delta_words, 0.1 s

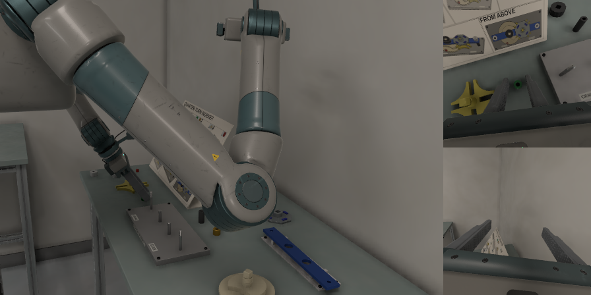R 69 42 1113, -3 7 100, 100 3 3, 128. L -228 570 1300, 54 82 17, 29 0 -96, 42. Base. Camera 592, 1 30 96, 100 -4 0

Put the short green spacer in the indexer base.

R right 0 L right 1 down 3 away 1 tipaway 0 B500500500
